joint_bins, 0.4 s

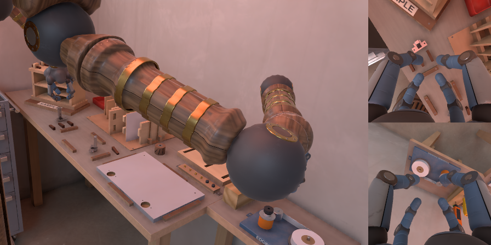R joints 82 78 -98 118 60 -80 -29, 620 -482 294, 28 -13 -95, 37 93 -1, 65, tips 0 -43 179, 43 0 179, 0 43 179, -43 0 179. L joints 88 102 -136 111 54 -37 -116, 483 698 178, 27 24 -93, 90 29 34, 46, tips 0 33 178, 33 0 179, 0 -33 179, -33 0 179. Torso joints 553. Base. Camera -194 -890 822, 63 66 -41, 75 -66 10

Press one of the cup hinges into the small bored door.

128 128 127 128 127 128 128 86 128 128 128 128 128 128 128 128 128 128 128 128 134 103 125 101 105 127 78 61 128 128 128 128 128 128 128 128 128 128 128 128 130 128 128 128
